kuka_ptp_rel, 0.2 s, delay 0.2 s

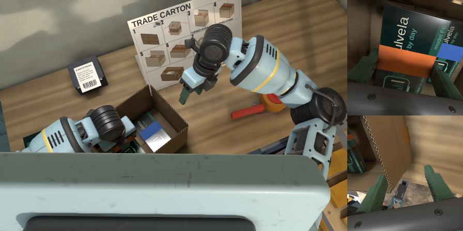R joints 98 52 -64 101 103 -99 32, 469 -245 246, -10 30 -95, 30 -90 -32, 60. L joints 102 14 -89 97 83 -90 99, 445 6 127, 1 0 -100, 29 -96 0, 78. Torso joints 462. Base. Camera 181 -77 967, 32 -12 -94, -38 -93 -1

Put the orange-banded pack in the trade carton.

R: PTP_REL {A1 0.01, A2 0.05, A3 0.02, A4 0.06, A5 0.02, A6 0.00, A7 0.02}
L: PTP_REL {A1 -2.74, A2 -0.67, A3 -1.86, A4 -2.24, A5 -2.63, A6 2.51, A7 -0.80}
L: GRIP(66.1)
